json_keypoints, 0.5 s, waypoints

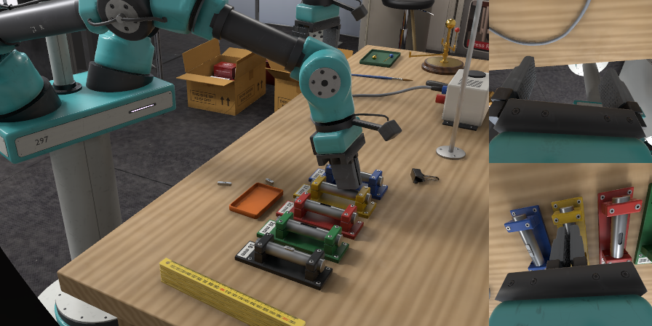R 848 90 53, 29 8 -96, 27 -96 0, 5. L 563 341 182, 0 0 -100, 0 -100 0, 94. Camera 1302 -602 517, -64 61 -47, 70 72 -1
{"right": {"points": [813.5, 80.5, 167.3, 844.3, 101.5, 52.5, 851.0, 77.6, 52.7]}, "left": {"points": [562.5, 341.0, 301.7, 562.6, 283.8, 181.8, 562.7, 397.8, 181.6]}}

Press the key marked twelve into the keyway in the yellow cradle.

{"right": {"points": [813.5, 80.3, 170.0, 842.2, 108.5, 55.2, 853.0, 70.1, 55.4]}, "left": {"points": [562.6, 340.7, 301.7, 562.7, 283.5, 181.8, 562.8, 397.5, 181.7]}}
